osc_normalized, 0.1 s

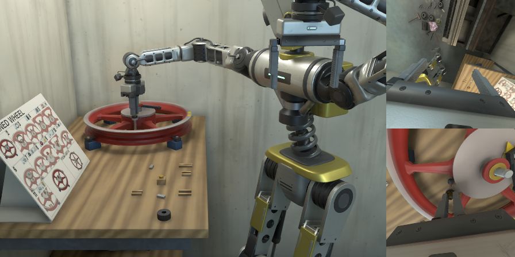R 343 -595 134, 0 0 -100, -80 -60 0, 12. L 340 350 433, 0 0 -100, 89 -46 0, 110. Base. Camera 930 961 616, -46 -83 -32, -87 49 -1

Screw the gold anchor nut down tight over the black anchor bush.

[0.000, 0.000, 0.000, 0.000, 0.000, -0.343, 1.00, 0.000, 0.000, 0.000, 0.000, 0.000, 0.000, -1.00, 0.000, 0.000, 0.000]
